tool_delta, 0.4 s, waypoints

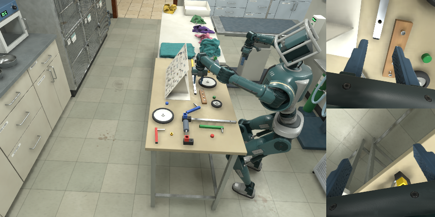R 688 887 1628, 0 100 -1, -55 -1 -84, 95. L 296 957 1408, 0 100 0, 100 0 -3, 39. Base. Camera 1882, 2 66 75, 100 -4 0

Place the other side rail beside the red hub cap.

R500500500 L500500500 B536447500
